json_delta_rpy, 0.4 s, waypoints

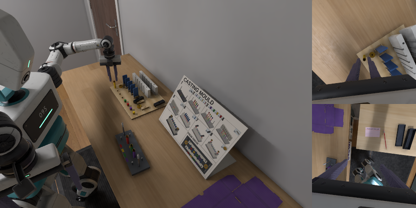R 319 -300 313, 0 0 -100, -82 -57 0, 128. L 254 567 85, 0 0 -100, 99 17 0, 28. Base. Camera 599 -490 822, -4 74 -67, 100 6 0

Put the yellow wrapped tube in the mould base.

{"right": {"position": {"x": 0.0, "y": 0.2, "z": 0.1}, "rotation": {"roll": -0.1, "pitch": 0.0, "yaw": 0.0}}, "left": {"position": {"x": 1.4, "y": 0.0, "z": -23.7}, "rotation": {"roll": 0.0, "pitch": -0.1, "yaw": 0.0}, "grip": 0.00}, "base": {"forward": 0.1, "left": 0.0, "turn_left": 0.0}}
